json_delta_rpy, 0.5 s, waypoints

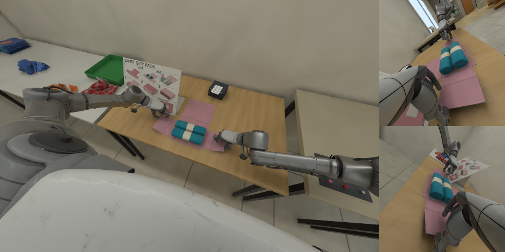R 484 -30 33, 4 10 -99, 32 94 10, 27, tips 14 19 124, 17 77 123, 7 47 80, -10 43 71. L 538 379 33, 4 -9 -100, -33 94 -10, 27, tips 14 -19 123, 17 -78 123, 7 -47 80, -10 -43 72. Base. Head 21 56. Camera 121 27 706, 52 20 -83, 36 -93 0

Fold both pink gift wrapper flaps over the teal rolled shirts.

{"right": {"position": {"x": -1.0, "y": 41.6, "z": 39.2}, "rotation": {"roll": 0.3, "pitch": 0.1, "yaw": 0.0}, "grip": 0.13, "thumb": {"thumb_x": 2.9, "thumb_y": 14.0, "thumb_z": -3.6}, "index": {"index_x": -0.3, "index_y": -0.5, "index_z": 0.1}, "middle": {"middle_x": 0.0, "middle_y": -0.1, "middle_z": 0.3}, "ring": {"ring_x": 0.0, "ring_y": 0.0, "ring_z": 0.1}}, "left": {"position": {"x": -0.9, "y": -41.3, "z": 38.4}, "rotation": {"roll": -0.4, "pitch": 0.2, "yaw": 0.0}, "grip": 0.15, "thumb": {"thumb_x": 2.0, "thumb_y": -11.5, "thumb_z": -2.3}, "index": {"index_x": -0.3, "index_y": -0.4, "index_z": 0.4}, "middle": {"middle_x": 0.0, "middle_y": 0.0, "middle_z": -0.6}, "ring": {"ring_x": 0.0, "ring_y": 0.2, "ring_z": 0.5}}, "base": {"forward": -0.1, "left": -0.3, "turn_left": 0.0}}
